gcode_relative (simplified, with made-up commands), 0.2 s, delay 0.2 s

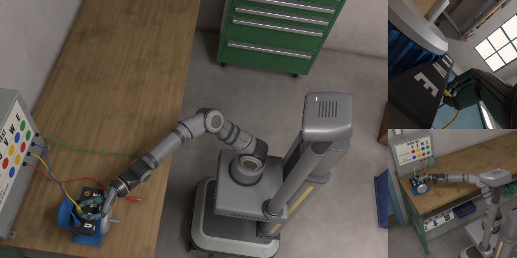R 615 383 178, 96 28 3, -28 96 2, 7, tips 13 28 104, 21 48 105, 5 48 105. Base. Camera 318 751 1285, -1 -55 -84, -99 -12 9

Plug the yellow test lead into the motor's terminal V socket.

G91 G1 X0.8 Y-0.2 Z-1.6 A0.0 B0.0 C0.0 S0.0
